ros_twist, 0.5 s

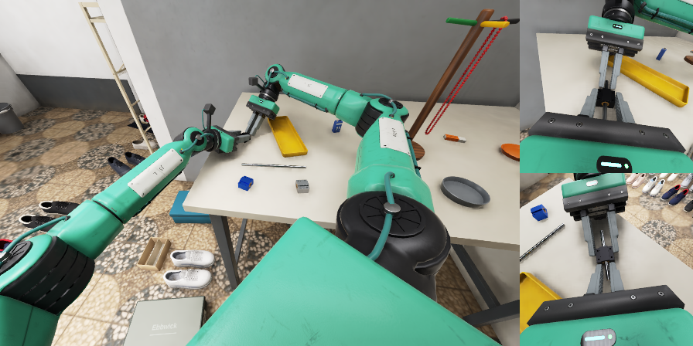R 556 -512 20, 0 69 -72, 100 1 1, 13. L 556 -468 22, 1 -94 -33, -100 0 -1, 33. Camera 110 -65 403, 49 -54 -69, -74 -67 0

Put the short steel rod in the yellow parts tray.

right_twist: {linear: {x: 0.000, y: -0.011, z: -0.001}, angular: {x: 0.00, y: 0.00, z: 0.00}}
right_gripper: {position: 0.000}
left_twist: {linear: {x: 0.000, y: 0.000, z: 0.000}, angular: {x: 0.00, y: 0.00, z: 0.00}}
left_gripper: {position: 0.000}
